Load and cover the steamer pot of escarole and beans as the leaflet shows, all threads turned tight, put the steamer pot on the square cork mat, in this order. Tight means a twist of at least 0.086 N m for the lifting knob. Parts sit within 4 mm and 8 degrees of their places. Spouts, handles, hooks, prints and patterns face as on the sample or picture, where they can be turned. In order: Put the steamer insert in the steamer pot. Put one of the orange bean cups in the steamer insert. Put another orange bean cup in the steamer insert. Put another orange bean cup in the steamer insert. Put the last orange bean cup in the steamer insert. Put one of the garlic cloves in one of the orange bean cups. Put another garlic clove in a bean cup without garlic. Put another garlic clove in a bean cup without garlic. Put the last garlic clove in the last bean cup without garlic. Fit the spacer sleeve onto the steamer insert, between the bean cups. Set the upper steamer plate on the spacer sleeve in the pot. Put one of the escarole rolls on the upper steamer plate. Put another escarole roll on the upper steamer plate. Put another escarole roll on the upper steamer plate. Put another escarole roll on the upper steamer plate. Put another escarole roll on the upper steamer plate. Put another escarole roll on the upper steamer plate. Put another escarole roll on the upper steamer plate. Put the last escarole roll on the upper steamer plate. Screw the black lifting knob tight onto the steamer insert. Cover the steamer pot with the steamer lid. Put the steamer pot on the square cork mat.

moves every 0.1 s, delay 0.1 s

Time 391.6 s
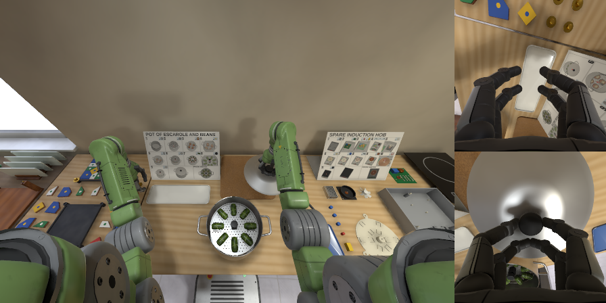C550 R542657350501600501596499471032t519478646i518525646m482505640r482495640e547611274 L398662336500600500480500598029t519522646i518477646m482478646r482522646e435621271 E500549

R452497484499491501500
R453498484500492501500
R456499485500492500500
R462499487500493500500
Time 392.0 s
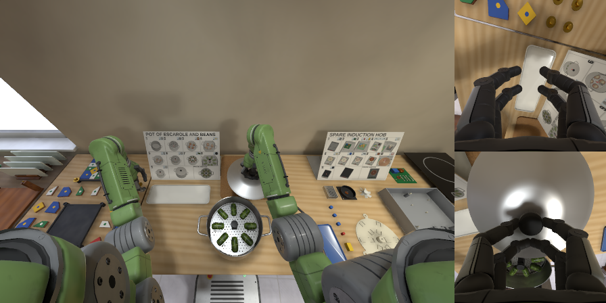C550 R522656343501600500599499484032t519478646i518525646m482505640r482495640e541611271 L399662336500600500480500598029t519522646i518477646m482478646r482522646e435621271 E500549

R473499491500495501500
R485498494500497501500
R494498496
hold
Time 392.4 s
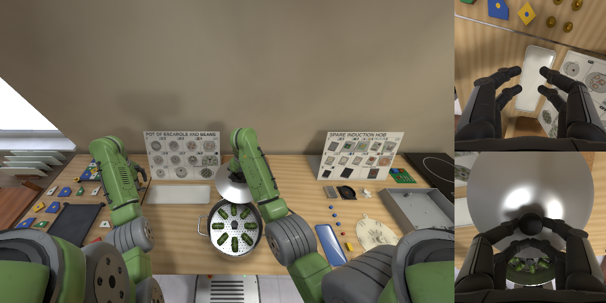C550 R513656341501600500599499489032t519477646i518525646m482505640r482495640e539612270 L399662336500600500480500598029t519522646i518477646m482478646r482522646e435621271 E500549

hold
Ri500452473m500477485r500523486
hold
hold
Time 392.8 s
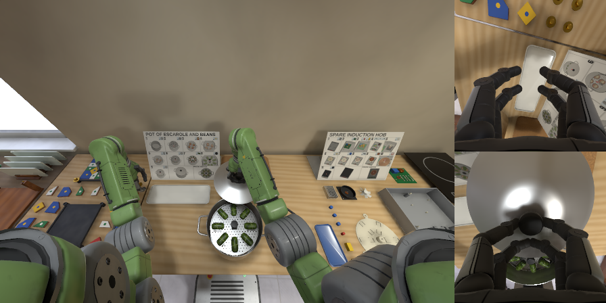C550 R513656341500600500599500489032t519477646i518525646m482505640r482495640e539612270 L399662336500600500480500598029t519522646i518477646m482478646r482522646e435621271 E500549

R501499499
R502499500
hold
hold
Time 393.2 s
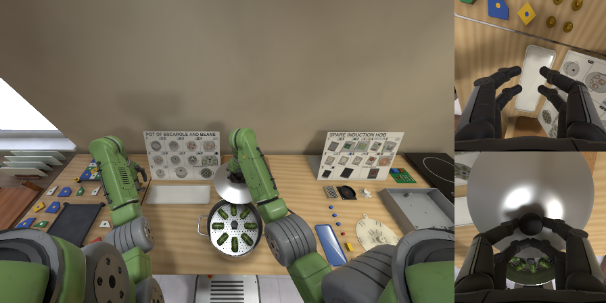C550 R513657341500600500599500489032t519477646i518525646m482505640r482495640e539612270 L399662336500600500480500598029t519522646i518477646m482478646r482522646e435621271 E500549

hold
B497499500
B487497500
B472495500
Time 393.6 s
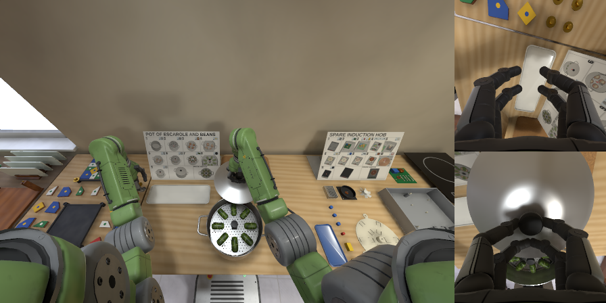C550 R514657340500600499599500489032t519477646i518525646m482505640r482495640e540612268 L399662335500600500480500598029t519522646i518477646m482478646r482522646e435620269 E500549

B458493500
B449491500
B443490500
B442490500
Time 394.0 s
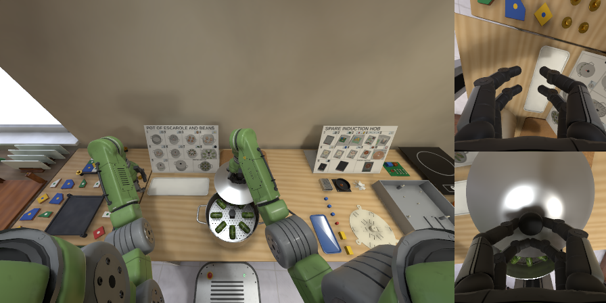C550 R513656340500600500599500489032t519477646i518525646m482505640r482495640e540612269 L399661335500600501480499598029t519522646i518477646m482478646r482522646e435621269 E500549

B446491499
B454492499
B466494500
B480496500
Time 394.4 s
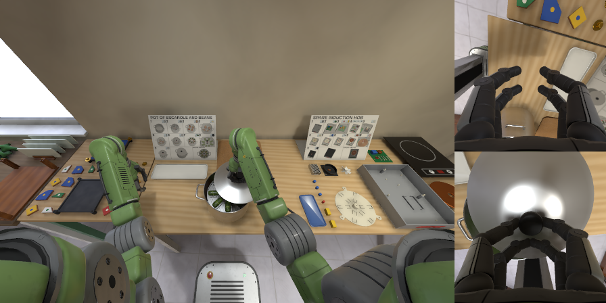C549 R513656342500600500599500489032t519477646i518525646m482505640r482495640e539612273 L398661337500600501480499598029t519522646i518477646m482478646r482522646e434621274 E500549

hold
hold
hold
hold
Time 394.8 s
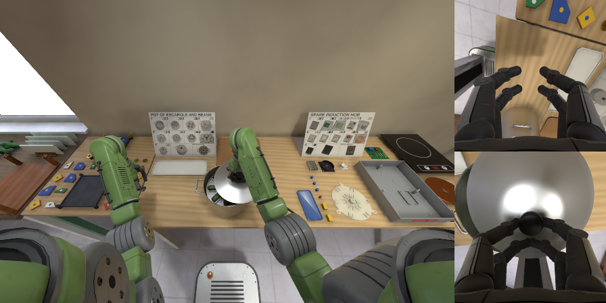C550 R513657341500600500599500489032t519477646i518525646m482505640r482495640e539612270 L399662336500600500480500598029t519522646i518477646m482478646r482522646e435621271 E500549

hold
hold
hold
hold
